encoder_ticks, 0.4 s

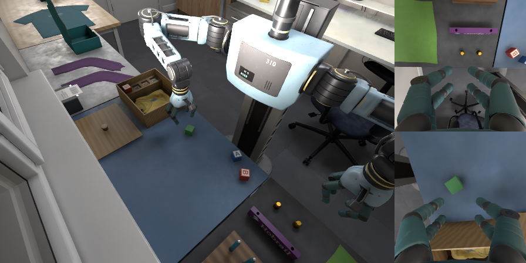R joints 96 60 -99 134 -89 85 -94, 340 -171 91, -2 1 -100, 98 -21 -2, 55, tips 19 -36 131, 19 36 131, -19 36 131, -19 -36 131. L joints 103 94 -80 119 -79 110 -69, 348 406 222, 1 0 -100, -11 -99 0, 26, tips 19 21 131, 19 -21 131, -19 -21 131, -19 21 131. Torso joints 598. Base. Camera 741 259 716, -48 -41 -78, -69 73 4
3141,2726,920,3572,1033,3012,982,55,19,-36,131,19,36,131,-19,36,131,-19,-36,131,3216,3112,1140,3401,1146,3296,1261,26,19,21,131,19,-21,131,-19,-21,131,-19,21,131,598,0,0,2048

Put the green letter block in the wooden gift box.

3123,2735,918,3601,1000,2987,1169,55,19,-36,131,19,36,131,-19,36,131,-19,-36,131,3216,3112,1139,3401,1146,3296,1261,26,19,20,131,19,-21,132,-19,-21,132,-19,21,131,598,0,0,2048
